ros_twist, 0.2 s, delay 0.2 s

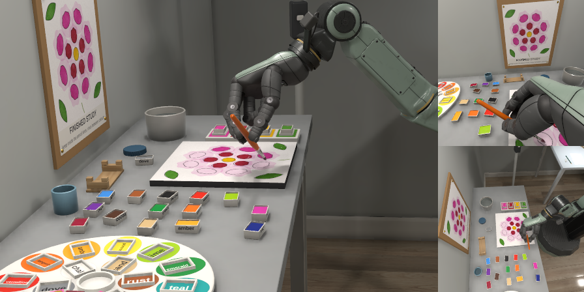R 599 271 102, 11 60 -79, 97 -24 -5, 6, tips 20 43 149, 31 66 150, 8 69 150, -14 52 68. Camera 356 1390 425, 25 -93 -29, -97 -24 -5

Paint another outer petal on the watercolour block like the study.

twist: {linear: {x: 0.016, y: 0.042, z: -0.031}, angular: {x: 0.00, y: 0.00, z: 0.00}}
gripper: {position: 0.000}
thumb: {thumb_x: 0.000, thumb_y: 0.000, thumb_z: 0.000}
index: {index_x: 0.000, index_y: 0.000, index_z: 0.000}
middle: {middle_x: 0.000, middle_y: 0.000, middle_z: 0.000}
ring: {ring_x: 0.000, ring_y: 0.000, ring_z: 0.000}
